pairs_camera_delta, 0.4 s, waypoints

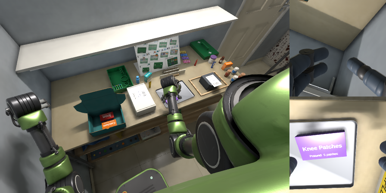R 189 4 992, -5 49 87, -88 39 -27, 111, tips 0 -65 145, 12 63 147, -12 64 147. L -520 55 676, -21 -7 97, -80 58 -13, 25, tips 0 21 145, 12 -20 147, -12 -21 147. Base. Head -28 55. Camera 1710, 0 -57 -82

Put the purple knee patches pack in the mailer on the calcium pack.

R: position x=+23 y=+1 z=+20 rotation rx=+0.8 ry=+2.1 rz=-2.0 grip=+1 thumb thumb_x=+0 thumb_y=+1 thumb_z=+0 index index_x=+0 index_y=+0 index_z=+0 middle middle_x=+0 middle_y=+0 middle_z=+0 | L: position x=+0 y=+0 z=+0 grip=+1 thumb thumb_x=+0 thumb_y=-1 thumb_z=+0 index index_x=+0 index_y=-1 index_z=+1 middle middle_x=+0 middle_y=+0 middle_z=+0 | base forward=+0 left=+0 turn_left=+0.0
